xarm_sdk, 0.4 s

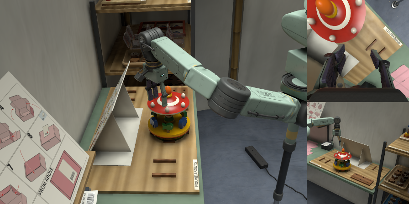R 656 -246 257, -6 -2 -100, -35 94 0, 60. Base. Camera 933 808 916, -20 -83 -53, -96 27 -6
arm.set_servo_cartesian([656.2, -245.7, 257.3, 180.0, -3.7, -159.4])
arm.set_gripper_position(428)
base.move(0.0, 0.0, 0.0)

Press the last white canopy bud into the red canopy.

arm.set_servo_cartesian([649.6, -179.3, 282.7, 179.8, -0.6, -159.3])
